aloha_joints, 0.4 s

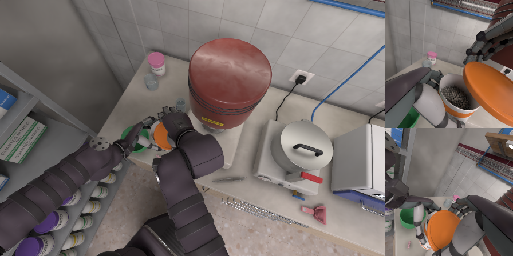R joints -41 39 21 78 -16 37 3, 480 323 265, -6 21 -98, 47 87 16, 97, tips 15 -10 140, 21 101 141, 4 103 141, -13 99 136, -27 98 121. L joints 12 -16 -13 129 55 9 -22, 480 373 167, 58 -50 -65, -65 -76 0, 87, tips 16 6 141, 21 -98 140, 4 -96 141, -13 -90 136, -28 -93 121. Torso joints 501. Camera 369 135 828, 30 24 -92, 65 -76 1
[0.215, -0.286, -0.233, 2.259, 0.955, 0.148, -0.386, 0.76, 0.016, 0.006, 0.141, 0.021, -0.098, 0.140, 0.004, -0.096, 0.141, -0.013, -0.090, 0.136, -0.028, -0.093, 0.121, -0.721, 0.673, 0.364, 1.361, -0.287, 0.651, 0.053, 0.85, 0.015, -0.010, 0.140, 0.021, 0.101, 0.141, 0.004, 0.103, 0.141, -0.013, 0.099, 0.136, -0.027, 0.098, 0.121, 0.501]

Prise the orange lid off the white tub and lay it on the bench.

[0.271, -0.258, -0.266, 2.195, 0.963, 0.102, -0.344, 0.63, 0.017, -0.033, 0.139, 0.020, -0.073, 0.139, 0.004, -0.083, 0.139, -0.012, -0.085, 0.136, -0.028, -0.093, 0.121, -0.490, 0.727, 0.625, 1.255, -0.175, 0.927, -0.403, 0.72, 0.017, 0.028, 0.140, 0.019, 0.076, 0.141, 0.005, 0.088, 0.140, -0.012, 0.093, 0.136, -0.027, 0.098, 0.121, 0.501]
